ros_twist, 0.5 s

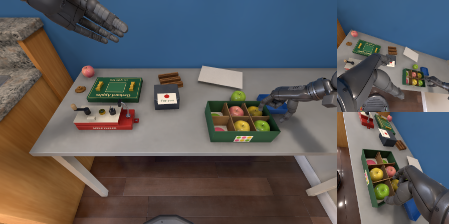R 477 -385 132, -5 6 -100, 71 70 0, 41, tips 15 8 125, 15 85 125, 6 43 72, -10 41 61, -22 40 57. L 433 95 450, 3 -81 -59, -89 -28 35, 96, tips 15 12 123, 21 -106 124, 4 -106 125, -13 -107 122, -28 -104 102. Base. Head 0 46. Camera 95 -1 573, 66 0 -75, 0 -100 0

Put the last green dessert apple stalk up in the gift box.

right_twist: {linear: {x: 0.016, y: 0.003, z: 0.003}, angular: {x: 0.00, y: 0.00, z: -0.08}}
right_gripper: {position: 0.050}
right_thumb: {thumb_x: 0.000, thumb_y: -0.016, thumb_z: 0.000}
right_index: {index_x: 0.000, index_y: 0.016, index_z: 0.000}
right_middle: {middle_x: 0.000, middle_y: 0.000, middle_z: 0.002}
right_ring: {ring_x: 0.000, ring_y: 0.000, ring_z: 0.006}
right_little: {little_x: 0.001, little_y: -0.001, little_z: 0.003}
left_twist: {linear: {x: -0.001, y: 0.000, z: 0.000}, angular: {x: 0.00, y: 0.00, z: 0.00}}
left_gripper: {position: 0.096}
left_thumb: {thumb_x: 0.000, thumb_y: 0.000, thumb_z: 0.000}
left_index: {index_x: 0.000, index_y: 0.000, index_z: 0.000}
left_middle: {middle_x: 0.000, middle_y: 0.000, middle_z: 0.000}
left_ring: {ring_x: 0.000, ring_y: 0.000, ring_z: 0.000}
left_little: {little_x: 0.000, little_y: 0.000, little_z: 0.000}
cmd_vel: {linear: {x: 0.000, y: 0.000}, angular: {z: 0.000}}
head: {pan: 0.00, tilt: 0.00}
